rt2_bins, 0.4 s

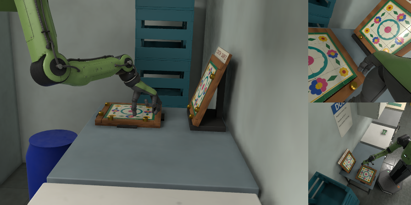R 464 -297 903, 0 0 -100, 92 -39 0, 70, tips 15 4 125, 24 89 126, 6 90 125, -10 40 66. Base. Camera -405 -1113 1283, 72 64 -27, 67 -74 3

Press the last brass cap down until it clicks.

0 85 141 169 128 128 127 70 128 128 128 128 128 128 128 128 128 128 128 128 128 128 128
